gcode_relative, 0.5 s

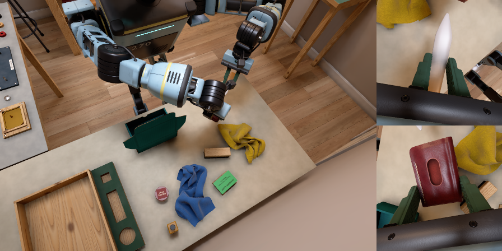R 570 60 1031, -16 30 -94, 87 50 1, 62. L 474 191 1032, 19 -28 -94, -81 -59 1, 24. Base. Camera 881 -269 1738, -38 27 -89, 46 88 7

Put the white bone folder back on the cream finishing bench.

T1 G91 G1 X0.0 Y0.0 Z0.0 A0.0 B0.0 C0.0 S52.1
T2 G91 G1 X20.9 Y34.5 Z-37.1 A0.3 B-0.4 C27.2 S0.3
